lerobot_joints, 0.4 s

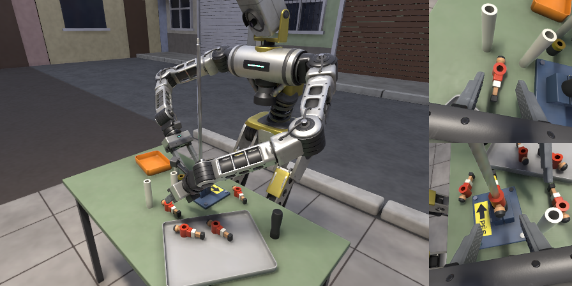R joints 53 58 -86 109 -79 39 -58, 358 -102 739, 0 71 -71, 100 0 0, 58. L joints 63 23 -93 66 -63 42 -70, 498 -6 702, 0 -70 -71, -100 -1 0, 51. Torso joints 336. Base. Camera 913 600 1224, -64 -65 -41, -71 70 1
{"right_j1.pos": 53.4, "right_j2.pos": 57.5, "right_j3.pos": -86.1, "right_j4.pos": 109.4, "right_j5.pos": -79.1, "right_j6.pos": 39.0, "right_j7.pos": -58.0, "right_grip.pos": 53, "left_j1.pos": 63.2, "left_j2.pos": 23.1, "left_j3.pos": -92.5, "left_j4.pos": 65.7, "left_j5.pos": -62.7, "left_j6.pos": 42.3, "left_j7.pos": -70.2, "left_grip.pos": 46, "t1.pos": 336.3, "forward.pos": 0.0, "left.pos": 0.0, "turn_left.pos": 0.0}

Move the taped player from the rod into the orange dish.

{"right_j1.pos": 54.4, "right_j2.pos": 47.8, "right_j3.pos": -90.8, "right_j4.pos": 106.2, "right_j5.pos": -87.9, "right_j6.pos": 34.5, "right_j7.pos": -48.0, "right_grip.pos": 53, "left_j1.pos": 63.2, "left_j2.pos": 23.1, "left_j3.pos": -92.6, "left_j4.pos": 65.8, "left_j5.pos": -62.7, "left_j6.pos": 42.3, "left_j7.pos": -70.1, "left_grip.pos": 46, "t1.pos": 336.4, "forward.pos": 0.0, "left.pos": 0.0, "turn_left.pos": 0.0}
